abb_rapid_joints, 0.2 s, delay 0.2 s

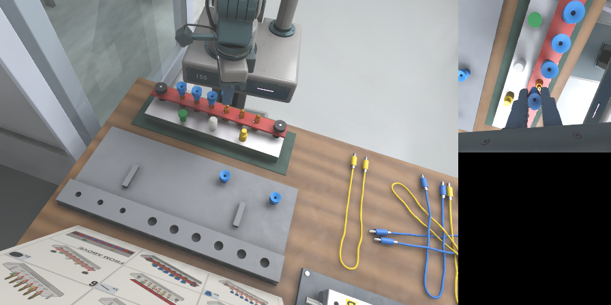R joints -6 -1 0 132 0 49 80, 376 37 117, 0 0 -100, -96 -29 0, 16. Torso joints 474. Camera 812 80 588, -53 -2 -85, -18 98 9
MoveAbsJ [-6.4,-1.5,0.2,132.0,0.0,49.4,79.6], vmax, fine, tool0;
g_MoveTo 15.6;
Set_torso [474.1];

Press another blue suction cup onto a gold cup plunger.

MoveAbsJ [-6.8,-1.0,0.6,134.3,0.3,47.0,80.3], vmax, fine, tool0;
g_MoveTo 9.3;
